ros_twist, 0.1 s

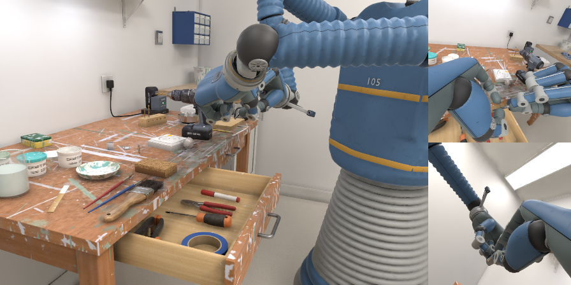R 664 34 330, 83 38 -41, 32 28 91, 0, tips 26 62 197, 31 88 200, 11 72 102, -18 69 90. L 703 54 306, -58 -40 -71, -57 82 0, 4, tips 29 -54 176, 33 -96 179, 11 -72 112, -18 -65 102. Camera 1142 853 480, -41 -87 -27, -91 41 3

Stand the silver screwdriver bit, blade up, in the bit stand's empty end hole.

right_twist: {linear: {x: 0.000, y: 0.000, z: 0.000}, angular: {x: 0.00, y: 0.00, z: 0.00}}
right_gripper: {position: 0.000}
right_thumb: {thumb_x: 0.000, thumb_y: 0.000, thumb_z: 0.000}
right_index: {index_x: 0.000, index_y: 0.000, index_z: 0.000}
right_middle: {middle_x: 0.000, middle_y: 0.000, middle_z: 0.000}
right_ring: {ring_x: 0.000, ring_y: 0.000, ring_z: 0.000}
left_twist: {linear: {x: 0.000, y: 0.000, z: 0.000}, angular: {x: 0.00, y: 0.00, z: 0.00}}
left_gripper: {position: 0.004}
left_thumb: {thumb_x: 0.000, thumb_y: 0.000, thumb_z: 0.000}
left_index: {index_x: 0.000, index_y: 0.000, index_z: 0.000}
left_middle: {middle_x: 0.000, middle_y: 0.000, middle_z: 0.000}
left_ring: {ring_x: 0.000, ring_y: 0.005, ring_z: 0.011}
